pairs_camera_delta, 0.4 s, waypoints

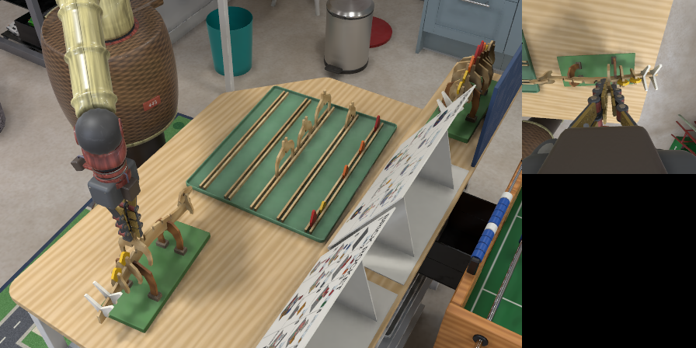R -276 119 1249, 3 70 71, -43 65 -62, 5. Base. Camera 1171, -3 -71 -71

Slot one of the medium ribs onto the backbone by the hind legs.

position x=+0 y=+7 z=+6 rotation rx=+0.0 ry=-0.2 rz=-0.1 grip=-5 | base forward=+0 left=+0 turn_left=+0.0
